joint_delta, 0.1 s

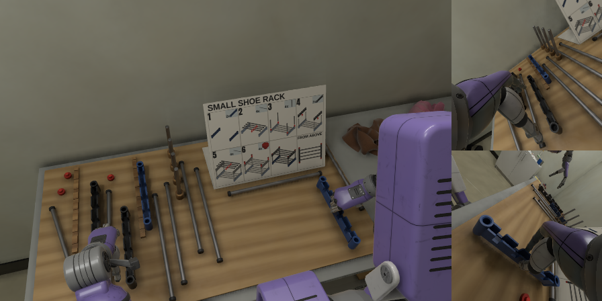R joints 82 68 -66 123 89 -52 -47, 419 -156 63, 23 -1 -97, 0 100 -1, 9, tips 15 29 124, 15 61 125, 7 45 62, -10 43 56. L joints 15 57 46 108 68 -87 -7, 402 512 149, 0 0 -100, -100 0 0, 96, tips 15 12 123, 21 -106 124, 4 -106 125, -13 -107 122. Torso joints 389. Base. Camera 18 352 982, 60 -19 -77, -26 -96 3

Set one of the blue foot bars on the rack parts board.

R498498499500492503509491t501517495i502484494m500500500r500500500
